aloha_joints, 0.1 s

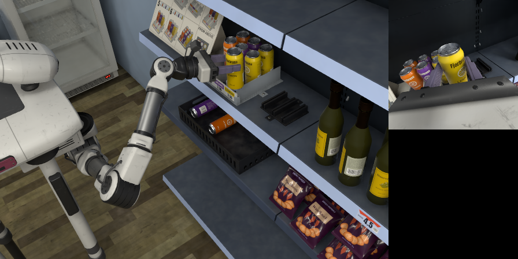R joints 94 103 -49 117 -117 64 52, 720 -242 533, 95 -27 -18, -27 -96 1, 52. Torso joints 490. Base. Camera 90 -1113 1259, 35 65 -68, 83 -55 -11
[1.636, 1.805, -0.852, 2.045, -2.041, 1.111, 0.904, 0.47, 0.490, 0.000, 0.000, 0.000]

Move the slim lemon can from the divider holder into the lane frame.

[1.517, 1.933, -0.932, 2.063, -2.231, 1.374, 1.198, 0.38, 0.496, 0.000, 0.000, 0.000]
